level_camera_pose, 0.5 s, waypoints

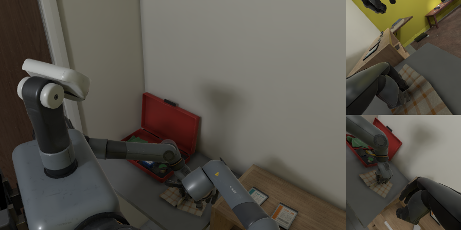R 97 860 728, 0 100 0, 45 0 89, 20, tips 17 28 123, 25 65 124, 6 65 124, -14 65 121. L 56 1038 908, 2 100 1, -80 1 60, 4, tips 16 -29 124, 24 -51 125, 6 -48 125, -13 -47 121. Base. Camera 1855, 0 57 82, 100 0 0
R524715432500600500545500589020t500500500i500500500m500500500r500500500 L514759477502600501420501560004t500500500i500500500m500500500r500500500 B500500500

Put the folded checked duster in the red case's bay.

R524715432500600500545500589021m500501500r500499500 L513757477501600500420501560000t501485497i500505498m500503499
